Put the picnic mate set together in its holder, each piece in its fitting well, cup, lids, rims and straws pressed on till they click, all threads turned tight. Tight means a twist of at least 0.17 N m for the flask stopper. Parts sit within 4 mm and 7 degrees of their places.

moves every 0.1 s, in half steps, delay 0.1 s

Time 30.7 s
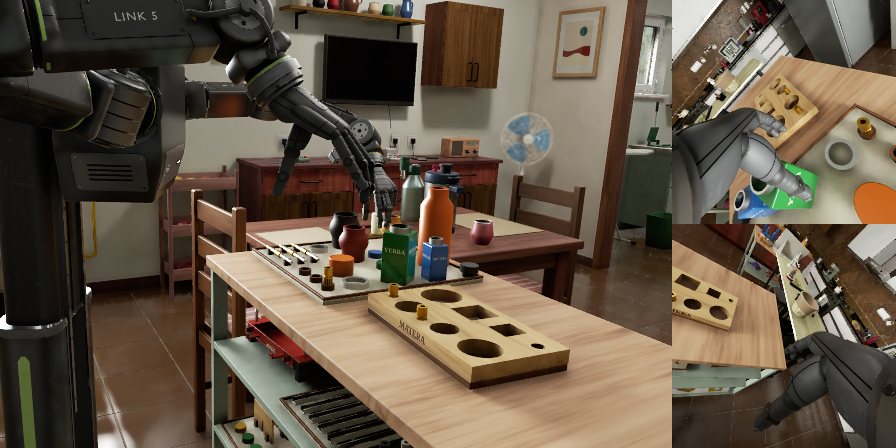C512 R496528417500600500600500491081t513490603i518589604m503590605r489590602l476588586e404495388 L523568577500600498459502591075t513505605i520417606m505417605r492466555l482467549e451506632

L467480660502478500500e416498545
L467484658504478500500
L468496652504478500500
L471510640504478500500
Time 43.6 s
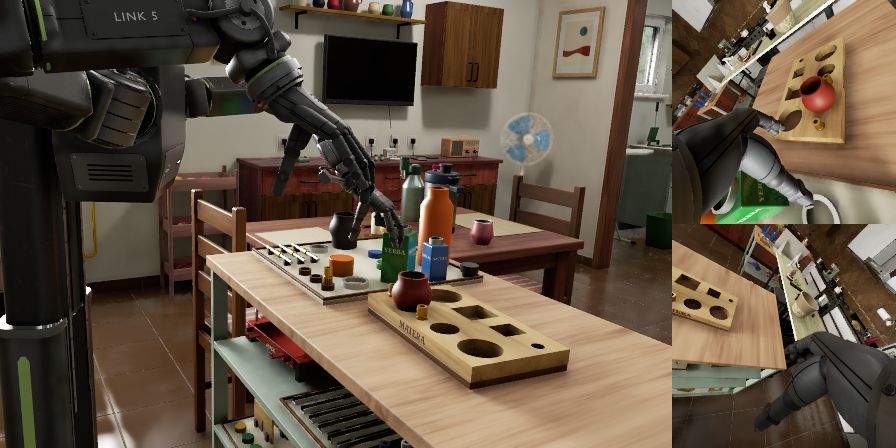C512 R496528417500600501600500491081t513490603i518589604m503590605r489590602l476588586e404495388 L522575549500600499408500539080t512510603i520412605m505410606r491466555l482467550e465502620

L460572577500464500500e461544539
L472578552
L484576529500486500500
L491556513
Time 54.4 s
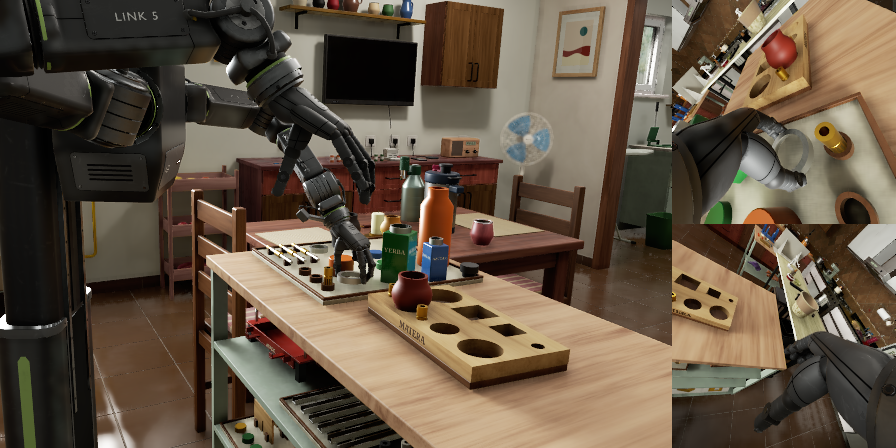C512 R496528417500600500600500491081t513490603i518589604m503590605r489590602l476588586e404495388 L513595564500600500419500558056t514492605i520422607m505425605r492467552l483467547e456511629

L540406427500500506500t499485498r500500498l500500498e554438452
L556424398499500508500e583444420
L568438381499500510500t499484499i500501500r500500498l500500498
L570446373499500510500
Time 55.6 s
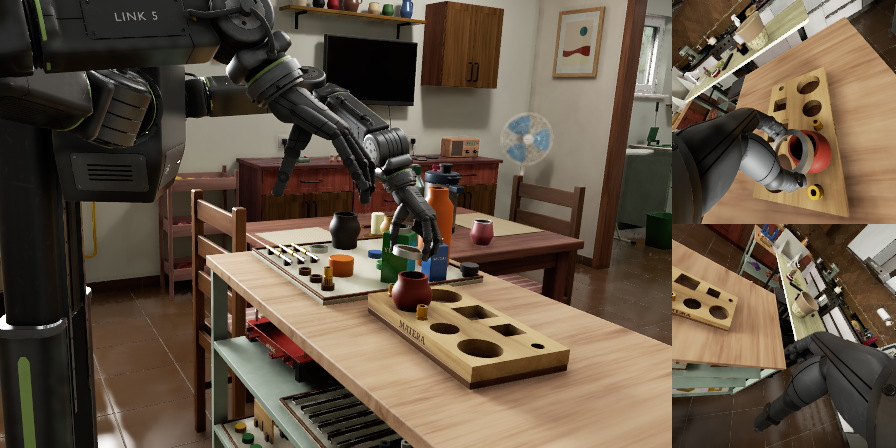C512 R496528416500600500600500491081t513490603i518589604m503590605r489590602l476588586e404495388 L539572518486599500419489557056t513493605i520423607m505425605r492466548l482466543e483501589

L505526490
Lr500499499
hold
L498502502
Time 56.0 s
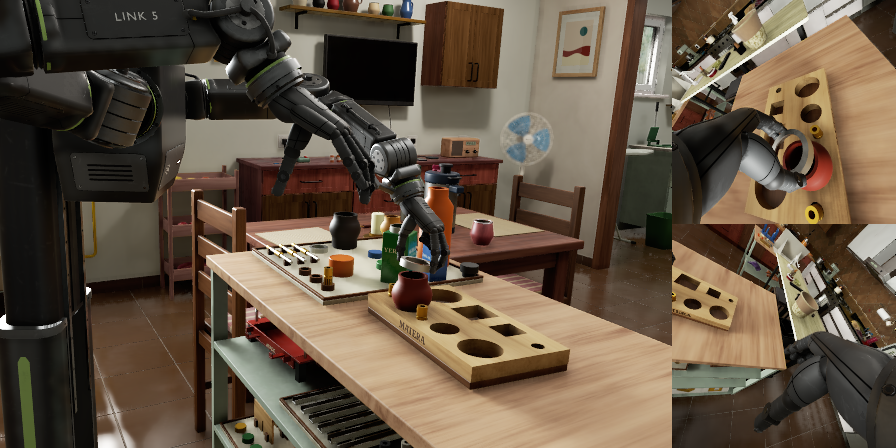C512 R496528417500600500600500491081t513490603i518589604m503590605r489590602l476588586e404495388 L541576514486599499419489557056t513493605i520423607m505425605r491465547l482465543e484505584

L498500502500502500500
hold
hold
hold
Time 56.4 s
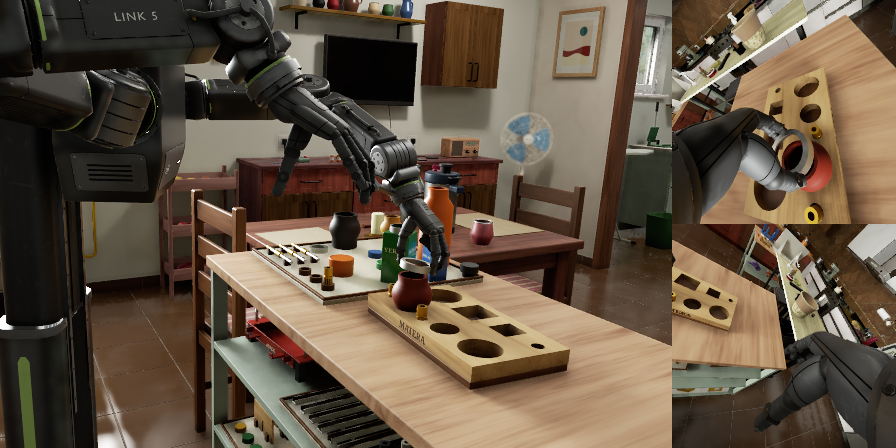C512 R496528417500600500600500491081t513490603i518589604m503590605r489590602l476588586e404495388 L541576514486599499419489558056t513493605i520423607m505425605r491464547l482465543e484505584

hold
Lt498484499
hold
hold
hold
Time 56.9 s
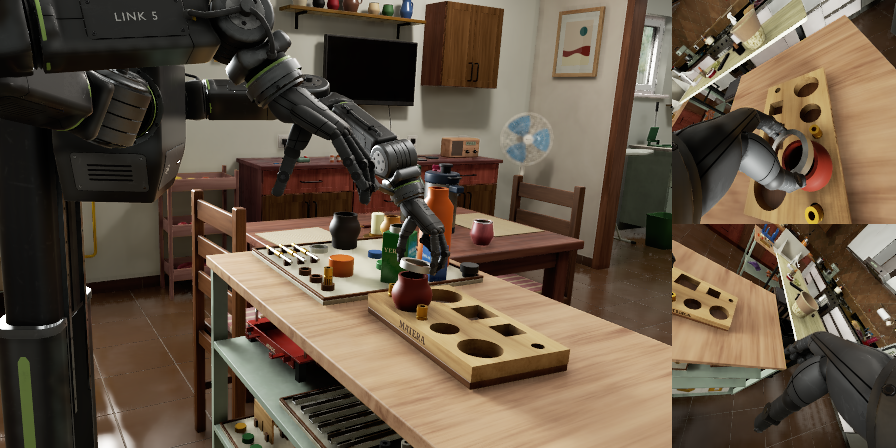C512 R496528417500600500600500491081t513490603i518589604m503590605r489590602l476588586e404495388 L541576514486599499419489558056t512493605i520423607m505425605r491464547l482465543e484505584

hold
L496500504
L496502506502500498500
L496506506
L496510506504500498500
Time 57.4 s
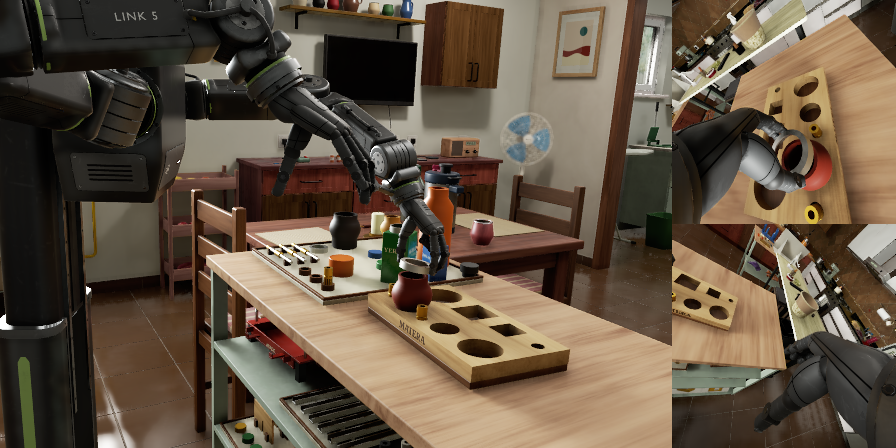C512 R496528417500600500600500491081t513490603i518589604m503590605r489590602l476588586e404495388 L541577515487599500419489558056t512493605i520423607m505425605r491464547l482465543e484505584

L496512504502500498500t501484499
L494512504
L494510504
L492508503
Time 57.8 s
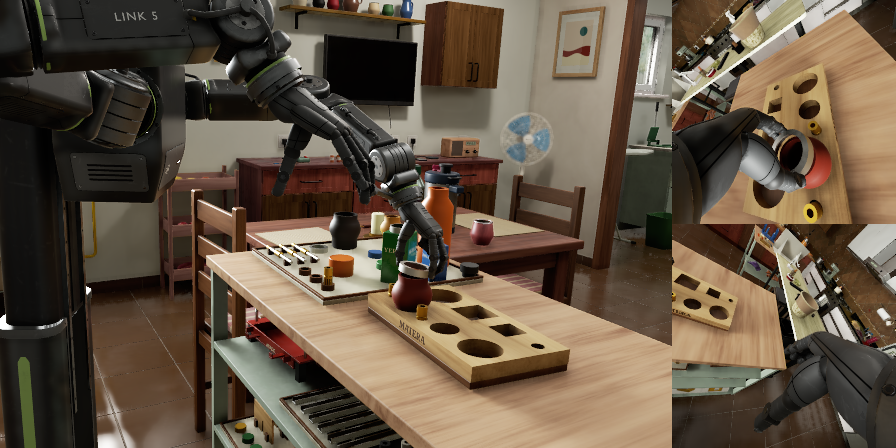C512 R496528417500600500600500491081t513490603i518589604m503590605r489590602l476588586e404495388 L540579515487599501419489558056t513493605i520423607m505425605r491464547l482465543e484506584

L490504501
L490504501500500498500
L490502501501500492500
L492504501501500484500e500484498
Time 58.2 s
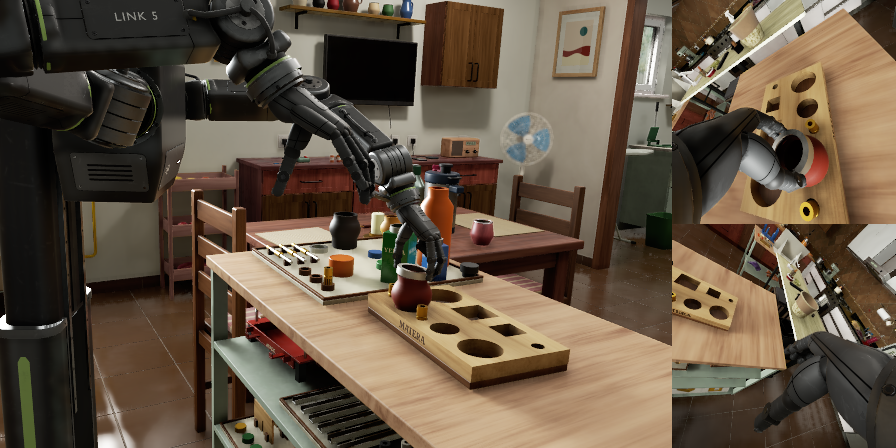C512 R496528417500600500600500491081t513490603i518589604m503590605r489590602l476588586e404495388 L539580515488599501419489558056t513493605i520423607m505425605r491464547l482465543e484506585

L492504501502500480500
L494506502500500480500
L496508502499500484500
L498508502499500488500
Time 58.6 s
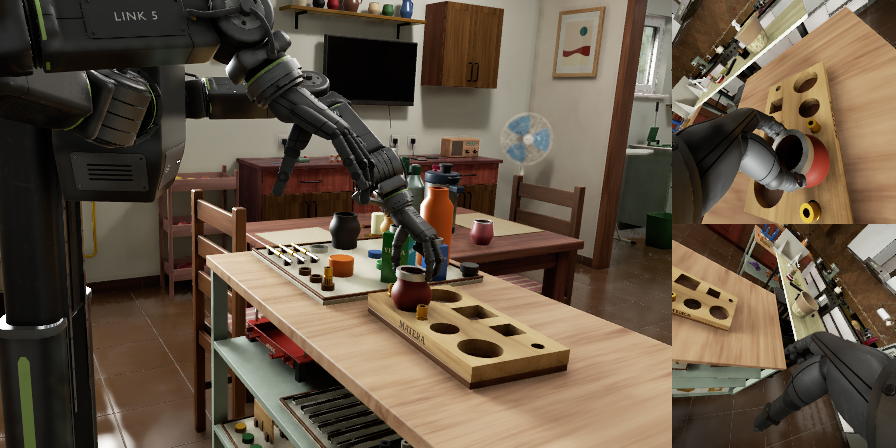C512 R496528417500600500600500491081t513490603i518589604m503590605r489590602l476588586e404495388 L539581515497600502418497557056t513493605i520423607m505425605r491464547l482465543e484503585

L500510502
L498508502
L498506502
hold
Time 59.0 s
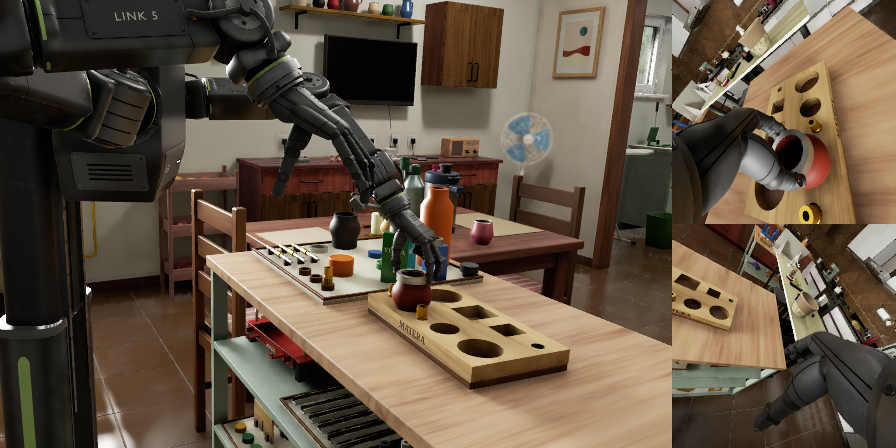C512 R496528417500600500600500491081t513490603i518589604m503590605r489590602l476588586e404495388 L539582515501600502418500557056t513493605i520423607m505425605r491464547l482465543e484504585

hold
Lt499487499m500511499
L498500502500502500500t500495500i500501500m500504500
Lt500501500i500499500m500499500
hold
L498500502500502500500
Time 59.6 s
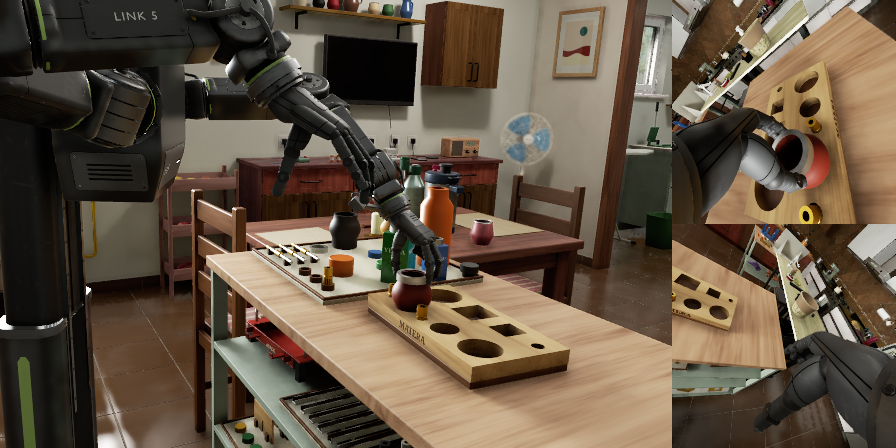C512 R496528417500600500600500491081t513490603i518589604m503590605r489590602l476588586e404495388 L539582515501600502419500558059t513495605i520422607m505424605r491464547l482465543e484504585

L498498502
L498490502i500502500
L498482502i500503500m500501500
L496472502i500504499
L496468502t500498500i500504499
